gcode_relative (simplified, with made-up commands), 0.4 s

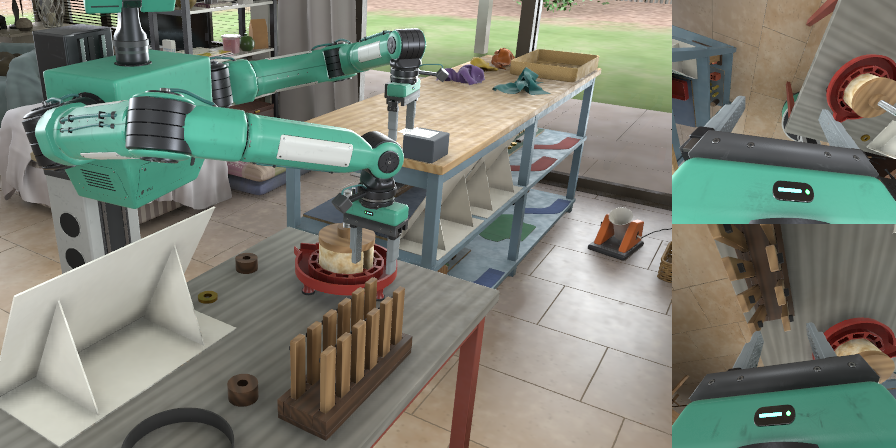R 698 -117 195, 0 -1 -100, -99 15 0, 64. L 559 377 304, 0 -1 -100, 0 -100 1, 110. Base. Camera 1111 -1149 768, -39 82 -41, 90 44 2

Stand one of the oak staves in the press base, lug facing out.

T1 G91 G1 X-3.1 Y0.3 Z-42.9 A-0.1 B0.0 C0.8 S32.4
